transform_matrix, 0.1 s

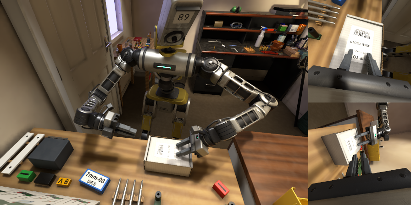R 454 -41 163, -15 94 -31, -5 30 95, 10. L 424 155 90, 12 -70 -70, -99 -16 -1, 36. Base. Camera 826 149 641, -76 -21 -61, -28 96 2
right matrix: -0.987 -0.053 -0.151 0.454 -0.160 0.302 0.940 -0.041 -0.004 0.952 -0.306 0.163; gripper: 0.010
left matrix: 0.106 -0.988 0.116 0.424 -0.695 -0.157 -0.702 0.155 0.711 -0.006 -0.703 0.090; gripper: 0.036
base: 0.000 0.000 0.000

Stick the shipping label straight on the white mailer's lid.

right matrix: -0.987 -0.050 -0.151 0.455 -0.159 0.302 0.940 -0.043 -0.002 0.952 -0.306 0.163; gripper: 0.050
left matrix: 0.113 -0.988 0.109 0.424 -0.700 -0.157 -0.697 0.156 0.706 0.002 -0.709 0.084
